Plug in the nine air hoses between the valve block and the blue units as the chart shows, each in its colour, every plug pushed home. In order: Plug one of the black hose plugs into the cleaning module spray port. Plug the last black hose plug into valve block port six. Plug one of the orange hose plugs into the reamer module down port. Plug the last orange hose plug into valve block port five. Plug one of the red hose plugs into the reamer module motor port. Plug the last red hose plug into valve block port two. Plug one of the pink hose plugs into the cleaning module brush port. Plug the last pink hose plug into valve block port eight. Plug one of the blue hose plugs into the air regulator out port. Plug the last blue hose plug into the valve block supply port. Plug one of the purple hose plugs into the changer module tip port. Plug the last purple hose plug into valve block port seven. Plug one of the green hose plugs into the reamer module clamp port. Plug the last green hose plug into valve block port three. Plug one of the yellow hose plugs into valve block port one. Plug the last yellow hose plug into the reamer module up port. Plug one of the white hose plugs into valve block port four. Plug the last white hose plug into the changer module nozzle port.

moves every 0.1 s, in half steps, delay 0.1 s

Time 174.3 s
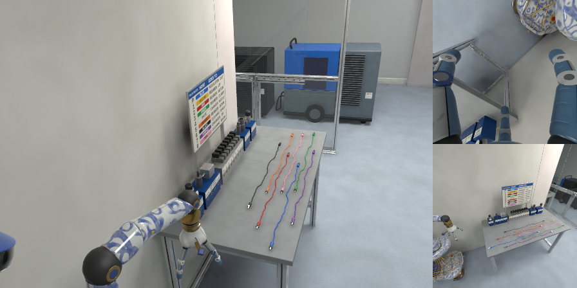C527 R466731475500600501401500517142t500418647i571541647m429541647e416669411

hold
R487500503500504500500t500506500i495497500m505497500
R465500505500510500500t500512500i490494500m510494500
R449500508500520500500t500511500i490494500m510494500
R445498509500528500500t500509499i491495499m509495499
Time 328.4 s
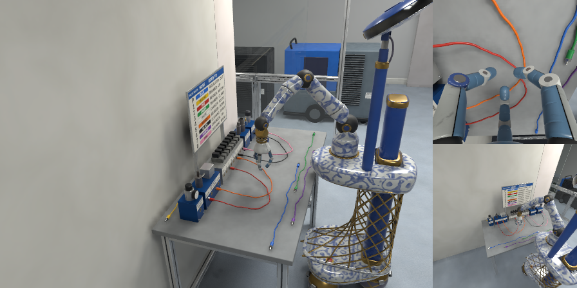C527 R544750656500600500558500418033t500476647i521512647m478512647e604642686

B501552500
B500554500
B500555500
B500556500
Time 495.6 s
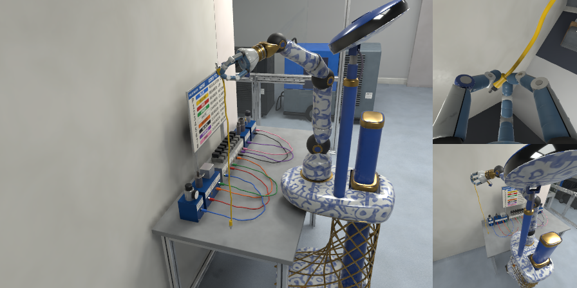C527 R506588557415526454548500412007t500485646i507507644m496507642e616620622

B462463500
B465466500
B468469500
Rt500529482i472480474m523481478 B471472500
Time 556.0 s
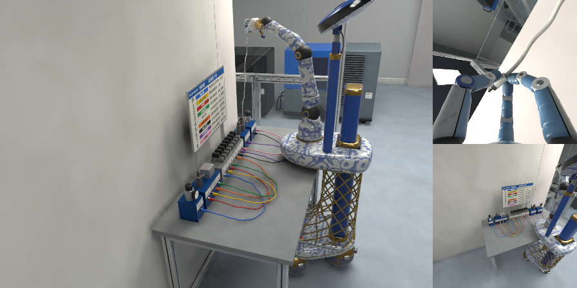C527 R552594858461518590408500461008t500485646i508509644m496508642e618621742

R581488498496508498500t500523487i478483482m515486487
R581488498496508498500t500526484i475481478m518484483
R583486497496506498500t500525485i476482479m517484484
R583488497496506498500t500523487i478483482m515486487
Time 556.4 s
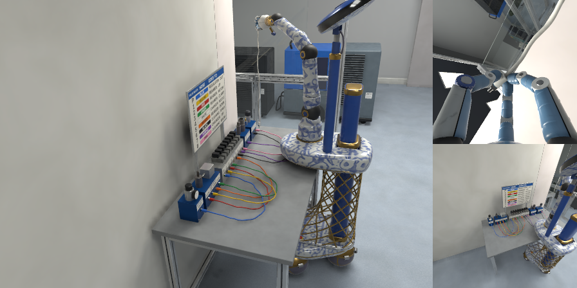C527 R570592857466521592406500466008t500485646i508509644m496508642e623620737

R584488499496508498500
R582488500496508498500
R581488498494508499500t500526484i475481478m518484483
R580490497494506499500t500523487i478483482m515486487
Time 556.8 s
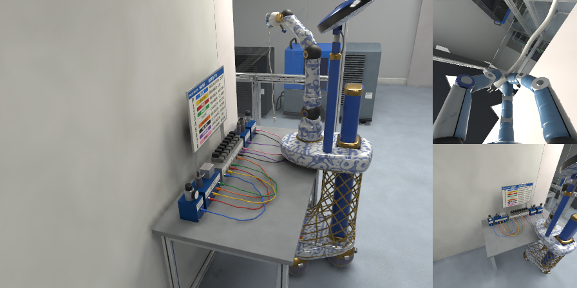C527 R587590857471524593405500470008t500485646i508509644m496508642e627620734

R573492497496506498500t500526484i475481478m518484483
R560492498t500529482i472480475m521482480
R534494501499504498500t500531479i470478470m524480476
R511498501
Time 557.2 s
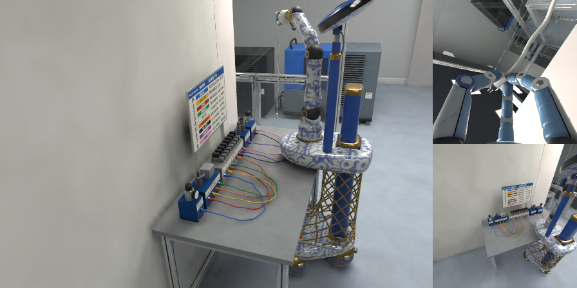C527 R601588856474526593404500473008t500485646i507509644m496508642e628620733

hold
hold
hold
hold
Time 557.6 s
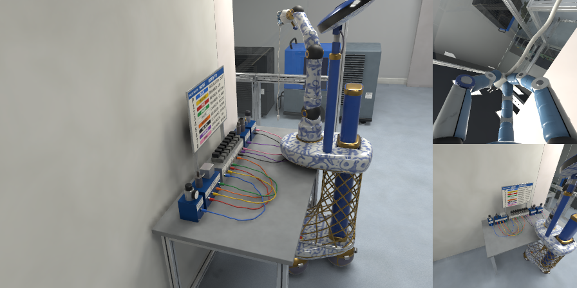C527 R602588856475526593403500474008t500485646i507509644m496508642e628620734

B497503500
B493508500
B489513500
B486517500
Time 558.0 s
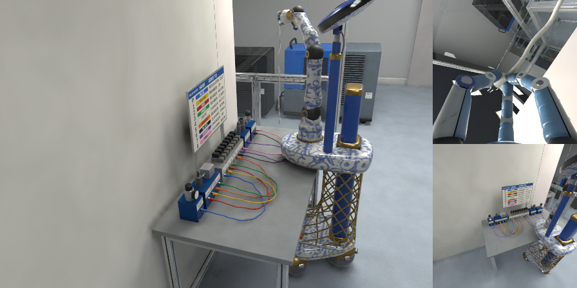C527 R603588854475526593403500474008t500485646i507509644m496508642e630620730

B483520500
B480524500
B477527500
B474531500
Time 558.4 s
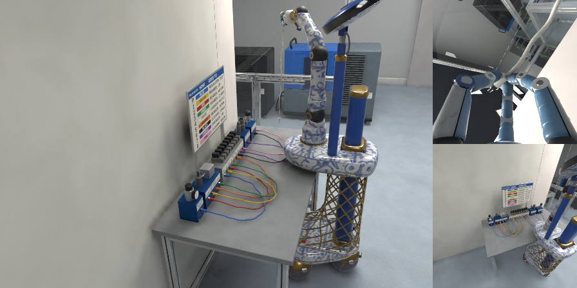C527 R606588842475526593403500474008t500485646i507509644m496508642e634620718

B473533500
B471535499
B469536499
B469537500
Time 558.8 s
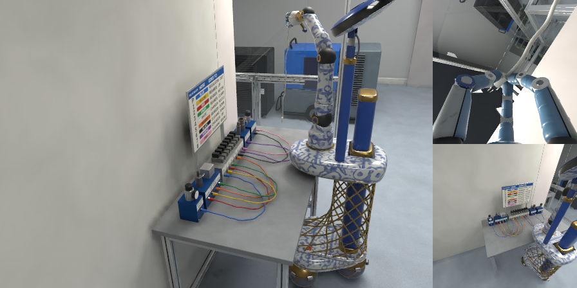C527 R612588825475526593403500474008t500485646i507509644m496508642e640620700

B469538500
B469537500
B469536500
B471534500
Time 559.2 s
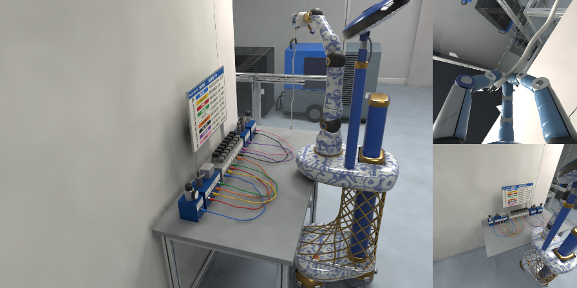C527 R619588805475526593403500474008t500485646i507509644m496508642e646620681

B473533500
B475530500
B477528500
B480524500
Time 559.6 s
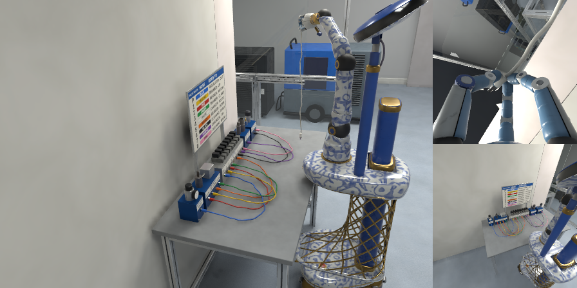C527 R624588788475526593403500474008t500485646i507509644m496508642e651620664

B483520499
B486516500
B490512500
B494507500
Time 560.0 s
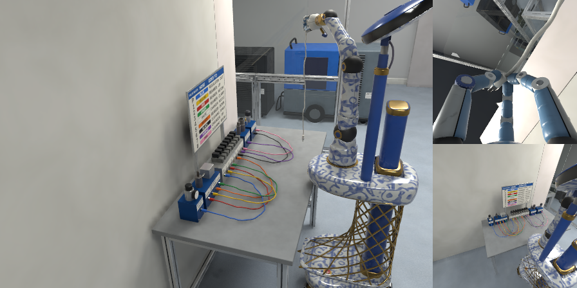C527 R628588778475526593403500474008t500485646i507509644m496508642e654620656

hold
hold
hold
hold
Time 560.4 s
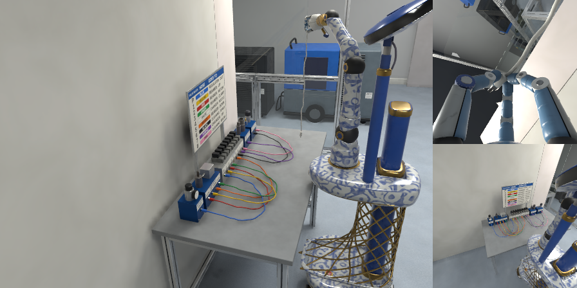C527 R628588777475526593403500474008t500485646i507509644m496508642e655620655

hold
R500500500
hold
hold
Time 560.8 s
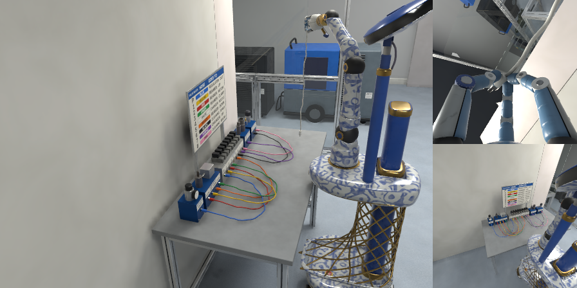C527 R628588777475526593403500474008t500485646i507509644m496508642e655620655

hold
R498524501496498498500
R496546501493498498500
R496550501490498498500
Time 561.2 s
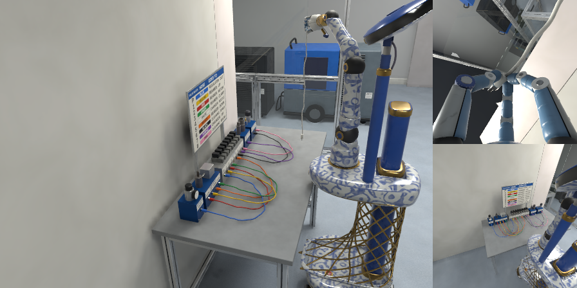C527 R628591777475528593404500474008t500485646i507509644m496508642e655620653

R496540501492498499500
R496532501493498498500
R497524500496498498500t500529482i472479474m522482479
R497520500496498498500t500524486i478483481m516485486
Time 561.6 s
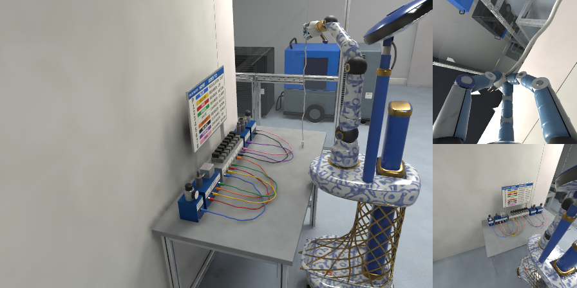C527 R627600778474533591404500472008t500485646i507509644m496508642e656620652

R497518500496498498500t500523487i479483482m515486487
R497518500494498499500
R499516498
R499516498496498498500
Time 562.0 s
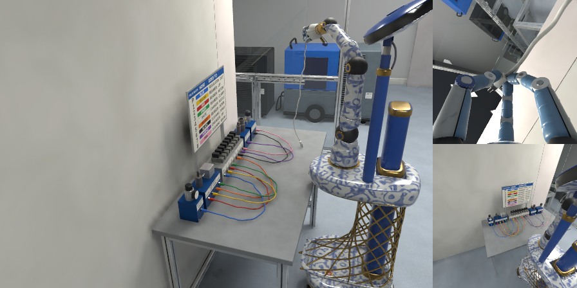C527 R627604778473536589404500471008t500485646i507509644m496508642e657620651

R496516498496498498500
R496518498496498498500
R495520497496498498500
R494528492493498498500
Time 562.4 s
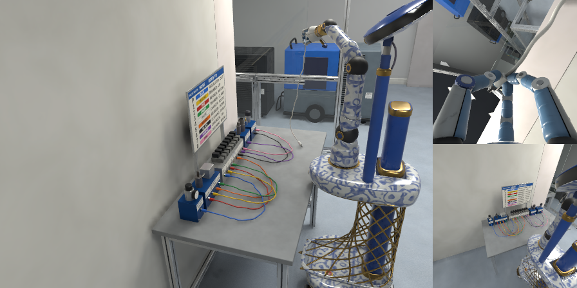C527 R626607777472538588405500470008t500485646i507509644m496508642e657620651

R487540487487496497500
R476560473479490494500
R463578458473484489500
R452582444467482485500t500525485i477482480m517485485
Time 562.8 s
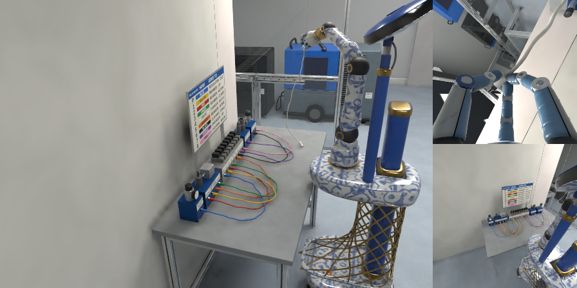C527 R622618773469549582406500465008t500485646i507509644m496508642e658620649

R445580436465480485500t500528483i474480476m520483481
R446580433465480482500t500530481i471479473m522481478
R446582433465478482500t500531479i470478470m524480476
R444582435465478479500
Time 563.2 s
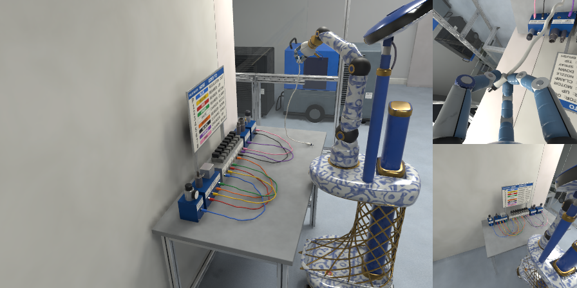C527 R611636759466570563412501452008t500485646i507509644m496508642e658620648

R441584434465478479500
R444582435467480478500
R446582433468480477500
R444582435470478476500
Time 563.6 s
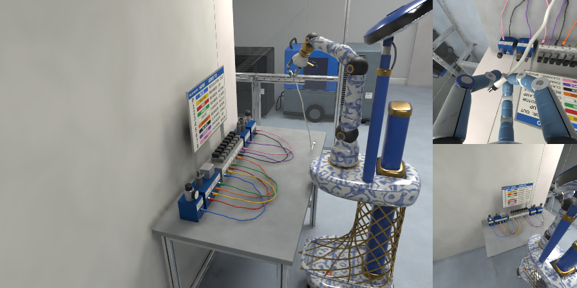C527 R599654745470587540420501439008t500485646i507509644m496508642e655620652

R441582434470478476500
R440584436473478476500
R439588438475480476500
R437592445482480481500
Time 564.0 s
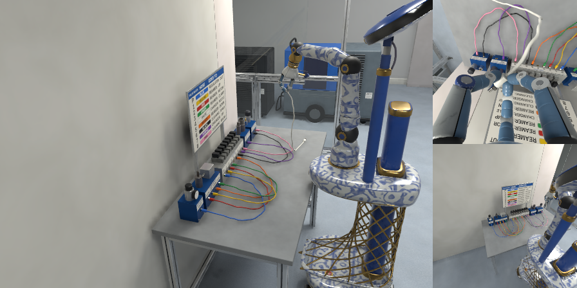C527 R587673730482597518431501428008t500485646i507509644m496508642e647620658

R435596452486478486500
R435598458490478490500
R434600463495478494500
R433600465497478497500
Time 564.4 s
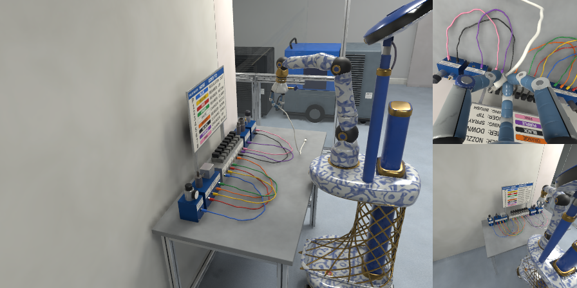C527 R573693720491599507443500418008t500485646i507509644m496508642e638622664

R434600466497480497500
R432600468497480497500
R432600468497480497500
R431600466497478497500
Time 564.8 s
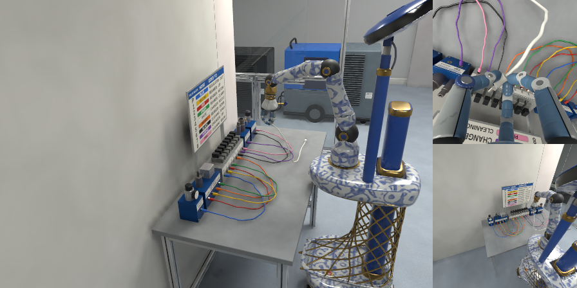C527 R558715713494600503456500410008t500485646i507509644m496508642e624627670

R432600468499478498500
R432602468499480498500
R432600468499480498500
R429600470499480498500
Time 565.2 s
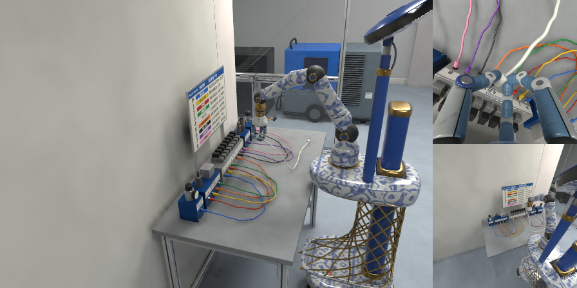C527 R544737706497600501470500404008t500485646i507509644m496508642e608637676

R430600477499482498500
R430600490499488498500
R433592503500492500500
R445574511
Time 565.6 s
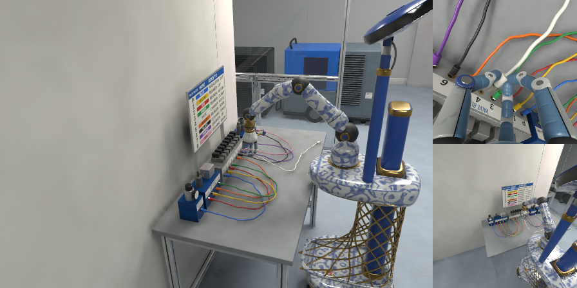C527 R530758702500600499481499402008t500485646i507509644m496508642e592654680

R462550513503498503500
R480524511
hold
Rt500529482i472479474m522482479
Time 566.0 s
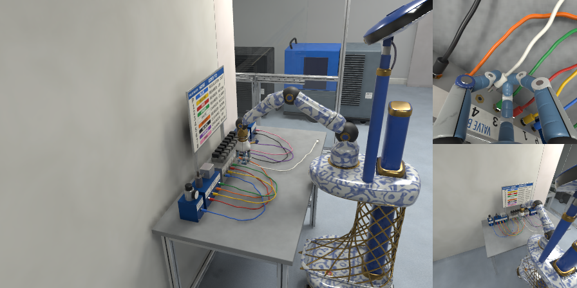C527 R523767704500600500483500401008t500485646i507509644m496508642e587661682

Rt500524487i478483482m516485486
Rt500523487m515485487
R495500504501500502500i479483482
R484500508502498506500i478483482
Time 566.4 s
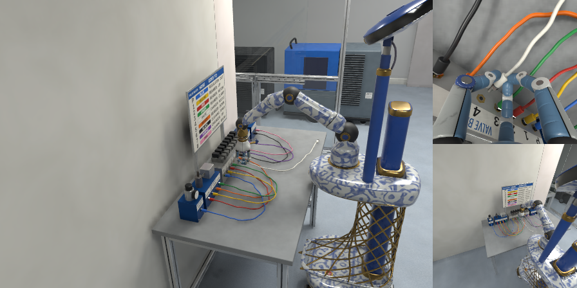C527 R523767704499600500483500401008t500485646i507509644m496508642e587661682

R476500512502496506500
R478498511501498504500
R485500507
R488498504
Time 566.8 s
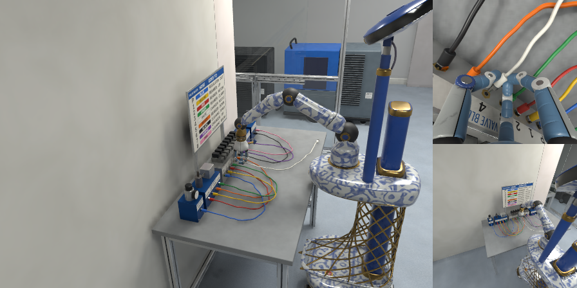C527 R518767706496600501485501401008t500485646i507509644m496508642e586663683

R491500505503500503500
R493502504506500511500
R496500501506500513500
Rt500526484i475481478m518483483
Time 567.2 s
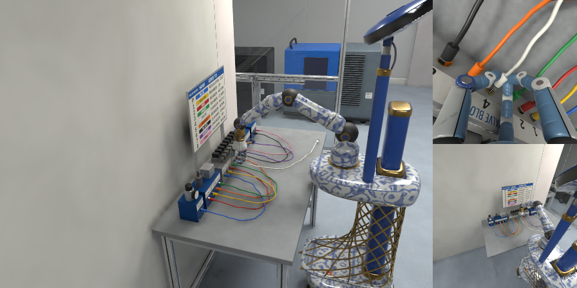C527 R517768707492600504484503401008t500485646i508509645m496508642e587662682

R498498501t500529481i472479474m521482479
Rt500532479i469478470m524480475
hold
R497498500502500506500
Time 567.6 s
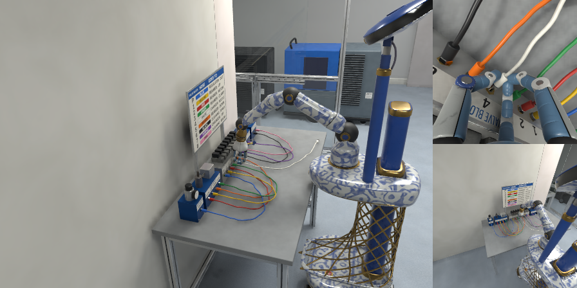C527 R517767707490599505484503401008t500485646i507509644m496508642e587661682

R499496498507500518500
R500494497510502528500
R500492500510502528500
R500494500510502525500
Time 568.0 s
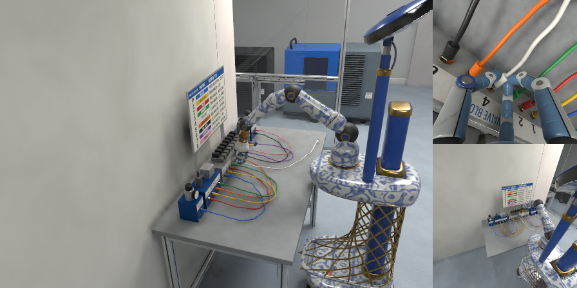C527 R517767707477597510483506402008t500485646i507509644m496509642e591655680

R498494501510500525500
R494494502
R488494504499500498500
R482494507494502487500
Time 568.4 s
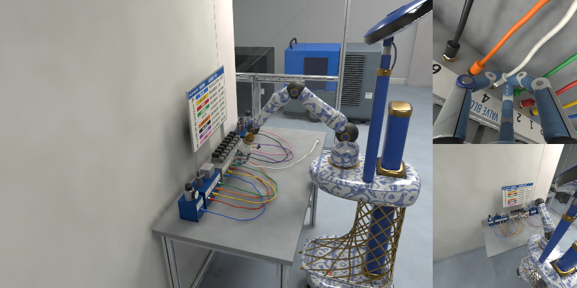C527 R517767707466593514482508402008t500485646i507509644m497509642e592653679

R481494508
R479494509
R476496509
R475496510
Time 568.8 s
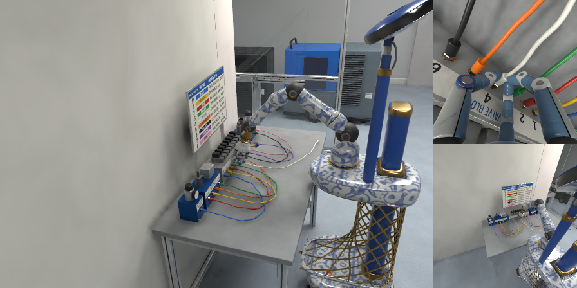C527 R515767708472595511482506402008t500485646i507509644m497509642e591656680

R475496507
R478496505
R487496503
R494496502
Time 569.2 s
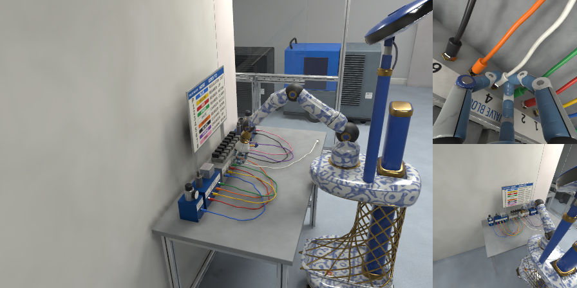C527 R515767708473595512481507402008t500486646i508510644m498509642e591656680

R497496500
R497496500501498502500
hold
hold
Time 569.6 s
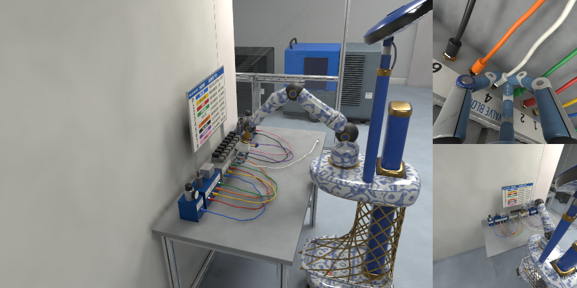C527 R515767708472595512482507402008t500485646i507509644m497509642e591655680

R494494502
R490492503
R487492506
R481492508
